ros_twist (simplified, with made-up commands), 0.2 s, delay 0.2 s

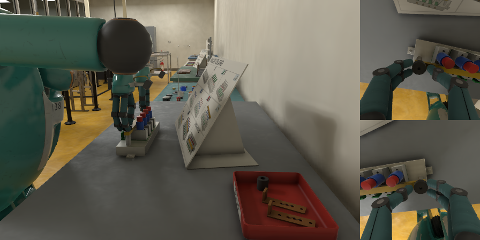R 336 -60 92, 0 1 -100, -40 -92 -1, 28, tips 0 -23 145, 12 22 147, -12 22 147. L 407 160 91, 0 -1 -100, -16 -99 1, 28, tips 0 23 146, 12 -22 147, -12 -23 147. Base. Camera 322 -855 317, 21 94 -27, 98 -22 -2

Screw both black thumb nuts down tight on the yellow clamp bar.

right_twist: {linear: {x: -0.002, y: 0.002, z: 0.004}, angular: {x: 0.00, y: 0.00, z: 0.00}}
right_gripper: {position: 0.027}
right_thumb: {thumb_x: 0.000, thumb_y: 0.000, thumb_z: 0.000}
right_index: {index_x: 0.000, index_y: 0.000, index_z: 0.000}
right_middle: {middle_x: 0.000, middle_y: 0.000, middle_z: 0.000}
left_twist: {linear: {x: -0.001, y: 0.002, z: 0.001}, angular: {x: -0.01, y: 0.01, z: 0.02}}
left_gripper: {position: 0.028}
left_thumb: {thumb_x: 0.000, thumb_y: 0.000, thumb_z: 0.000}
left_index: {index_x: 0.000, index_y: 0.000, index_z: 0.000}
left_middle: {middle_x: 0.000, middle_y: 0.000, middle_z: 0.000}
cmd_vel: {linear: {x: 0.000, y: 0.000}, angular: {z: 0.00}}
